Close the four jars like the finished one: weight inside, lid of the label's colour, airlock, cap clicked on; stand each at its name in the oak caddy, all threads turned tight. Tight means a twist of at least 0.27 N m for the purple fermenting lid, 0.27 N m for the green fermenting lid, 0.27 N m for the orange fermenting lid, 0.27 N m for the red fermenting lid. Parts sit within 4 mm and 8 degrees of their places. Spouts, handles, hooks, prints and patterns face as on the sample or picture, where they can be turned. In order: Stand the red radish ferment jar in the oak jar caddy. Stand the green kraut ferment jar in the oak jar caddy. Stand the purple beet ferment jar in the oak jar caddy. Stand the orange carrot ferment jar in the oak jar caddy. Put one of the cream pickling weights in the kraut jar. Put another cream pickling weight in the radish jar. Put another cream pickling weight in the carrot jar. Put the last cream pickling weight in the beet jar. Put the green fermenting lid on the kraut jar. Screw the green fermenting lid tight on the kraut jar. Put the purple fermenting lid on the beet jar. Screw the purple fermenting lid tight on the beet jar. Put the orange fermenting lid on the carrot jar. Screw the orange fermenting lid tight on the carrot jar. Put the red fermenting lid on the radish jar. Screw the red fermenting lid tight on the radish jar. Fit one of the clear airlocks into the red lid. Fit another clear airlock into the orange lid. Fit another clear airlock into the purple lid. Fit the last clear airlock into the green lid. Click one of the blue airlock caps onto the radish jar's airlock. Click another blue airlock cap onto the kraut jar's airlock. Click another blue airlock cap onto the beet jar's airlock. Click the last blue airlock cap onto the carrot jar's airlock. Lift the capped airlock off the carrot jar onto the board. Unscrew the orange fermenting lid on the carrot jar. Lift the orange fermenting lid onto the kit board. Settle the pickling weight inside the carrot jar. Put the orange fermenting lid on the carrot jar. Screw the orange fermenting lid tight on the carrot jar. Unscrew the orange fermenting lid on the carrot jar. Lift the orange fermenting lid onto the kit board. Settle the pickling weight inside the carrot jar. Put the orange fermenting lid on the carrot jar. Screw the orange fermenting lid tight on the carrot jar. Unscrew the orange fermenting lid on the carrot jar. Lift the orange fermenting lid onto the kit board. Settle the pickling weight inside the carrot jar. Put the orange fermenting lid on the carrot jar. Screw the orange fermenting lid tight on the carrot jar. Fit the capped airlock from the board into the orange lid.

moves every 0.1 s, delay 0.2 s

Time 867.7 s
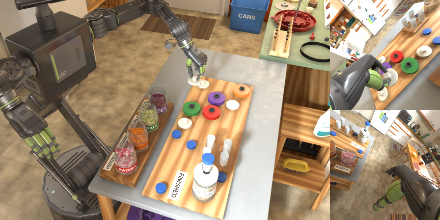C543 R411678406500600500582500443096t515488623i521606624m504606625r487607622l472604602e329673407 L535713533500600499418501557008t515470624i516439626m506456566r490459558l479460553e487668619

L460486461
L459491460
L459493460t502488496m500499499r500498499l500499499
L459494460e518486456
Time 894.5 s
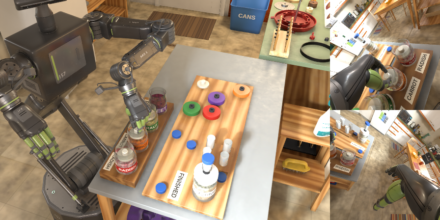C543 R411679405500600500582500443096t515488623i521606624m504606625r487607622l472604602e329673407 L477718457501600499442501581012t516473624i516436625m507455563r490457556l478458551e502665544

L501476504m500502507r500502506l501502505
L507478511500498500500m499501509r500501504l500501504
L513484520500496500500m500502504r500502505l501502504
L521492530500495500500m500500502l501502503e506495529
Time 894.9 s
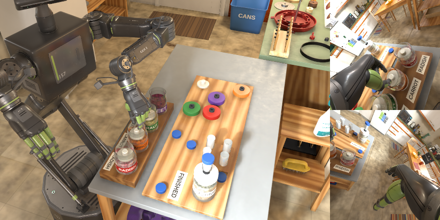C543 R411679405500600500582500443096t515488623i521606624m504606625r487607622l472604602e329673407 L477711457501600499442502581012t515473624i516434625m507457567r490457559l478459553e501662545

L527498539500493500500m500500502r500502503l501501503e507498539
L532501545500491500500r500500502e506501547
L534502548500491500500r500500502e503503551
L534501549501491500500m500499501l500500501
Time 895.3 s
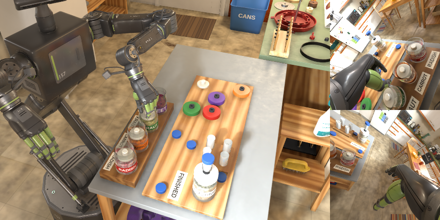C543 R411679405500600500582500443096t515488623i521606624m504606625r487607622l472604602e329673407 L486707469501600499436502576012t515473624i515434625m507458572r490460564l479462558e504660558

L535501550501490500500m500499501
L535501550500490500500
L535501550500490500500
L536501550500490500500e485505549
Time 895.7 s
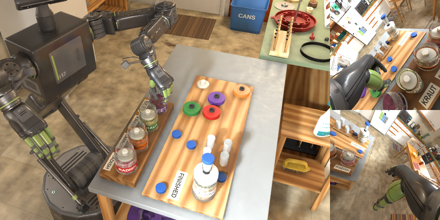C543 R411678405500600500582500443096t515488623i521606624m504606625r487607622l472604602e330674407 L500708490501600499425501567012t515473624i515434625m507457573r490460566l478462559e504662580

L535502550501491501500e482502547
L535501550501491500500
L535501549500490500500
L535501549500490500500
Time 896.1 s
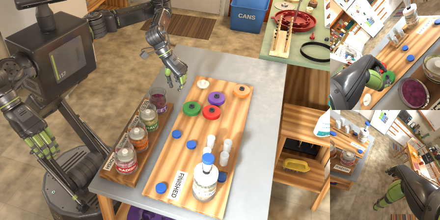C543 R411678405500600500582500443096t515488623i521606624m504606625r487607622l472604602e329673407 L516709511500600499417501555013t515473624i515434625m507457574r490460566l478462559e498664602

L535501549500490500500
L535501549500490500500
L534502548500491500500
L534508547501491500500
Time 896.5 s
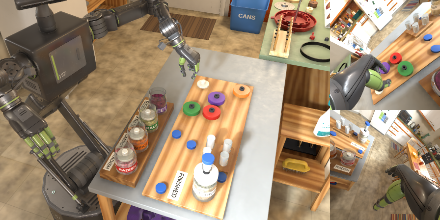C543 R411678406500600500582500443096t515488623i521606624m504606625r487607622l472604602e329674407 L531710532500600499409500542013t515473624i515434625m507457574r490460566l478462559e489668617

L531517544501491500500
L525531535500493500500
L518540524500495500500
L509536513
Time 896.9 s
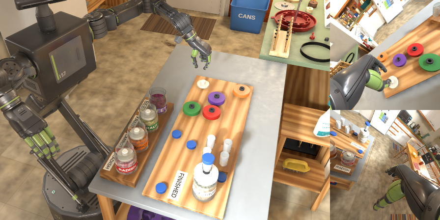C543 R411678406500600500582500443096t515488623i521606624m504606625r487607622l472604602e329674407 L545714553500600500405500530013t515473624i515434625m507457574r490460566l478462559e482670625

L503525504500499499500
L500513500
L499506499
L499502500
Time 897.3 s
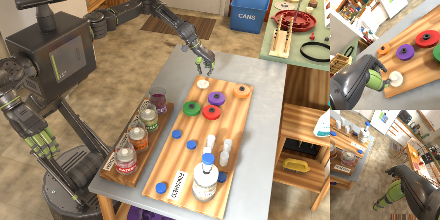C543 R411678406500600500582500443096t515488623i521606624m504606625r487607622l472604602e329674407 L550729560500600500403500525013t515473624i515434625m507457574r490460566l478462559e480672626

hold
hold
hold
hold
L499499499
